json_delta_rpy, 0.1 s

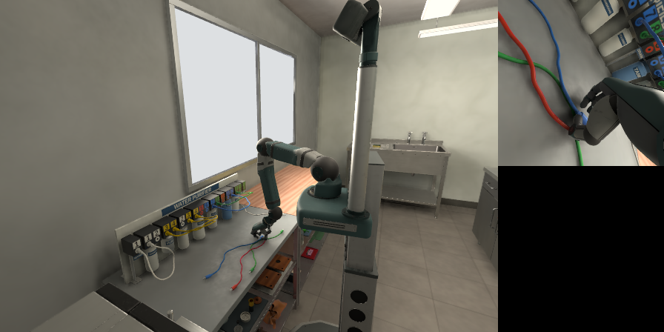R 416 -164 2, -4 -22 -97, 99 -15 0, 9, tips 18 30 106, 18 64 108, 6 44 75. Base. Camera -6 1002 768, 37 -90 -25, -93 -37 -4

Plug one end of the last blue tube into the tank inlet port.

{"arm": {"position": {"x": 3.1, "y": -2.5, "z": -1.3}, "grip": 0.09}}
